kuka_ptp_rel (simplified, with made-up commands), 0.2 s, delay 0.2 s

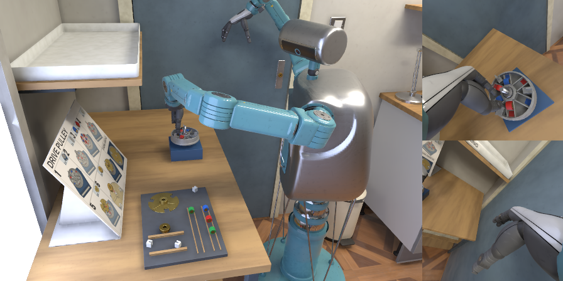R joints 157 68 -93 101 -80 103 -146, 418 -365 383, 0 0 -100, 100 0 0, 96, tips 15 -12 123, 21 106 124, 4 106 125. L joints 115 23 -103 77 112 -61 -16, 573 62 109, -7 17 -98, -40 90 19, 8, tips 15 -30 124, 15 -62 126, 6 -45 64. Torso joints 245. Base. Camera 215 1153 694, 17 -86 -48, -98 -21 2

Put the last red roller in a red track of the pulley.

L: PTP_REL {A1 2.00, A2 7.03, A3 0.89, A4 7.36, A5 -0.39, A6 -1.13, A7 0.84}
L: GRIP(10.9)
L: SET_thumb({thumb_x 0.4, thumb_y 2.3, thumb_z 0.0})
L: SET_index({index_x -1.0, index_y -2.0, index_z -1.0})
L: SET_middle({middle_x 0.0, middle_y -1.1, middle_z 0.3})
